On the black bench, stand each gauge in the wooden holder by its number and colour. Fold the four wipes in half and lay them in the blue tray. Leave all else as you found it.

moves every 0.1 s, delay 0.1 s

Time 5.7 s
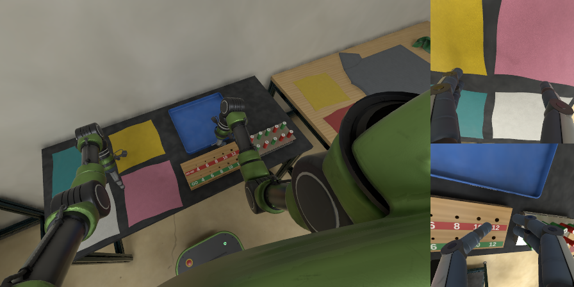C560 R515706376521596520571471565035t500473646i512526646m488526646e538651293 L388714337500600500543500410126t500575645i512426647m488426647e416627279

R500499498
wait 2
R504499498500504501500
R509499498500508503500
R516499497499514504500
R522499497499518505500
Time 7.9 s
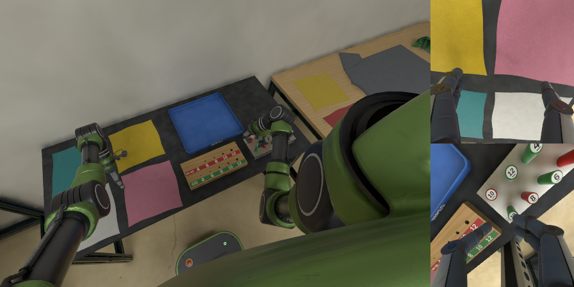C560 R548706372501600501596499472035t500473646i512526646m488526646e547653282 L388714337500600500543500410126t500575645i512426647m488426647e416627279

R516509497500515501500
R509507498
hold
hold
hold
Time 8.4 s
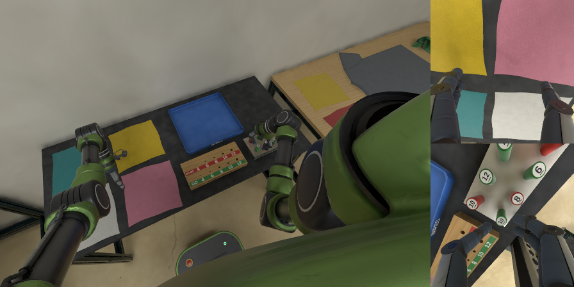C560 R553709372500600500590500457035t500473646i512526646m488526646e547654280 L388714337500600500543500410126t500575645i512426647m488426647e416627279

R499505500500500500500
R498510501
R498513501
R499513501
R499512500
R500511499
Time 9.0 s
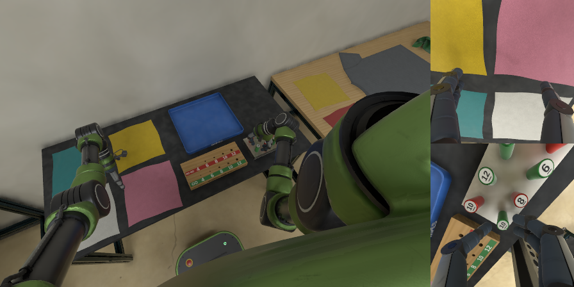C560 R553713372500600500590500457035t500473646i512526646m488526646e548654281 L388714337500600500543500410126t500575645i512426647m488426647e416627279

R500507498
R500503499
hold
Rt500504500i500496500m500496500
Rt500505500
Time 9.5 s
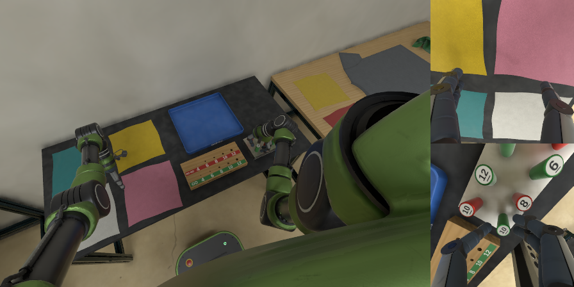C560 R553716372500600500590500457035t500473646i512526646m488526646e548654281 L388714337500600500543500410126t500575645i512426647m488426647e416627279

Rt500505500i500496500m500496500
Rt500505500i500496500m500496500
Rt500505500i500496500m500496500
Rt500505500i500496500m500496500
Rt500505500i500496500m500496500
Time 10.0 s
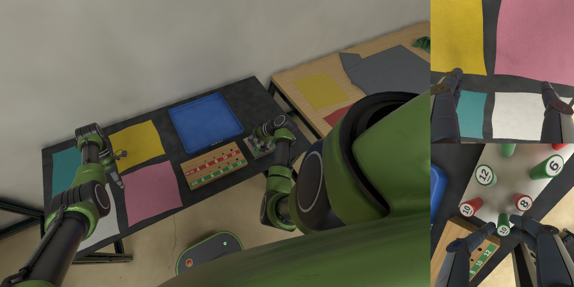C560 R553716372500600500590500457021t500481646i512520646m488520646e548654281 L388714337500600500543500410126t500575645i512426647m488426647e416627279

Rt500505500i500496500m500496500
Rt500505500i500496500m500496500
Rt500500499i500499500m500501500
Rt500506497i500496498m500496498
Rt500512495i500492497m500491497
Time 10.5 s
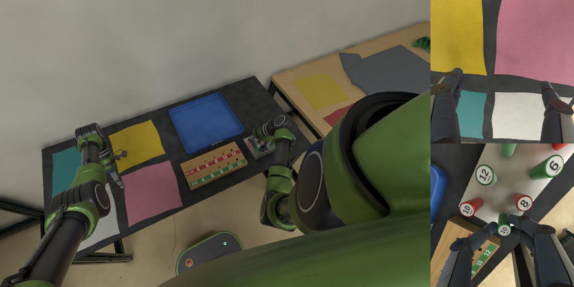C560 R553716373500600500590500457015t500484646i512517647m488517647e548654281 L388714337500600500543500410126t500575645i512426647m488426647e416627279

Rt500517493i500488496m500487496
Rt500515493m500488496
Ri500488496
Rt500514494
Ri500487495
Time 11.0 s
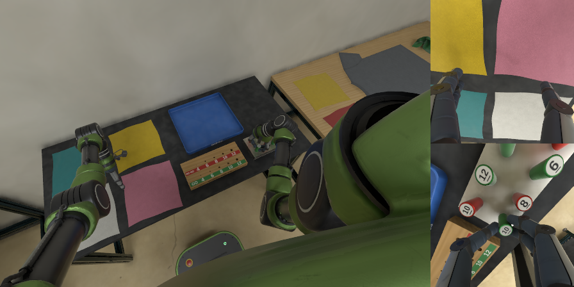C560 R553716372500600500590500457011t500487644i512516646m488516646e548654281 L388714337500600500543500410126t500575645i512426647m488426647e416627279

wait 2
R500496498
R501492498
R501489498
R501488499
R501488499
R501487499
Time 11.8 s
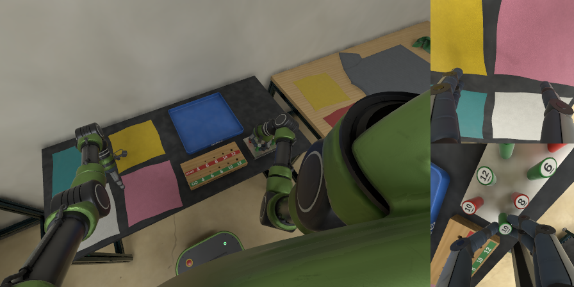C560 R553713372500600500590500457011t500487644i512516646m488515646e548654281 L388714337500600500543500410126t500575645i512426647m488426647e416627279

R501485499
R501483499
R502482498
R502482498
R501487498
